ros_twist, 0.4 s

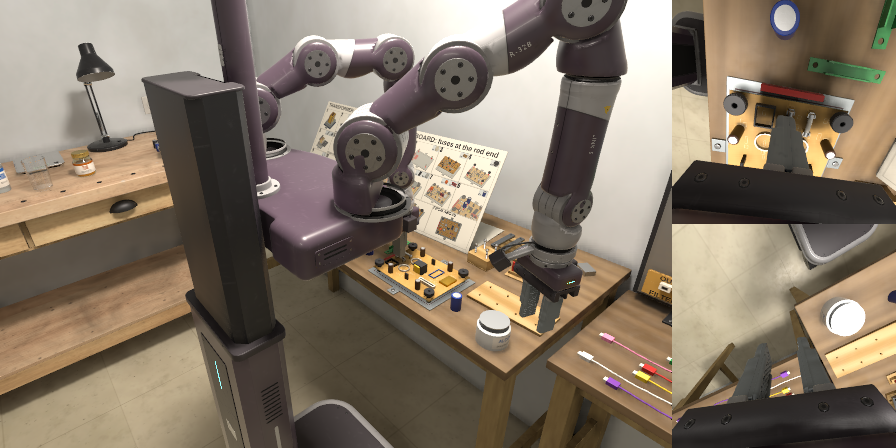R 239 -417 157, 1 1 -100, 32 95 1, 33. L 344 22 49, -1 0 -100, 100 -1 -1, 0. Base. Camera -385 -696 678, 52 71 -47, 79 -61 -5

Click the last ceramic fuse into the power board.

right_twist: {linear: {x: -0.001, y: 0.001, z: 0.000}, angular: {x: 0.00, y: 0.00, z: 0.00}}
right_gripper: {position: 0.033}
left_twist: {linear: {x: 0.000, y: 0.002, z: -0.007}, angular: {x: 0.00, y: 0.00, z: 0.00}}
left_gripper: {position: 0.000}
cmd_vel: {linear: {x: 0.000, y: 0.000}, angular: {z: 0.000}}
